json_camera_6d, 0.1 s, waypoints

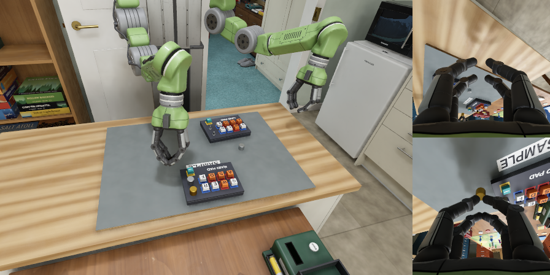R -101 56 647, -8 93 35, 99 11 -7, 4, tips 19 -9 146, 18 10 146, -18 6 146, -18 -4 146. L 335 -111 855, -22 85 48, 69 48 -54, 14, tips 18 15 147, 18 -15 147, -18 -15 147, -18 15 147. Base. Camera 546, 4 -78 -63
{"right": {"position": [-0.101, 0.056, 0.647], "rotation": [0.105, -0.340, 0.934, 0.991, 0.115, -0.070], "gripper": 0.004, "thumb": [0.019, -0.009, 0.146], "index": [0.018, 0.010, 0.146], "middle": [-0.018, 0.006, 0.146], "ring": [-0.018, -0.004, 0.146]}, "left": {"position": [0.335, -0.111, 0.855], "rotation": [0.686, -0.213, 0.695, 0.694, 0.477, -0.539], "gripper": 0.014, "thumb": [0.018, 0.015, 0.147], "index": [0.018, -0.015, 0.147], "middle": [-0.018, -0.015, 0.147], "ring": [-0.018, 0.015, 0.147]}, "base": [0.000, 0.000, 0.000]}

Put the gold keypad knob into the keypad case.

{"right": {"position": [-0.033, -0.006, 0.711], "rotation": [-0.054, -0.360, 0.931, 0.998, 0.007, 0.060], "gripper": 0.001, "thumb": [0.018, 0.005, 0.139], "index": [0.018, -0.010, 0.136], "middle": [-0.018, -0.015, 0.134], "ring": [-0.018, 0.017, 0.134]}, "left": {"position": [0.335, -0.111, 0.854], "rotation": [0.686, -0.214, 0.695, 0.695, 0.476, -0.539], "gripper": 0.015, "thumb": [0.018, 0.016, 0.146], "index": [0.018, -0.016, 0.147], "middle": [-0.018, -0.015, 0.147], "ring": [-0.018, 0.015, 0.147]}, "base": [0.000, 0.000, 0.000]}
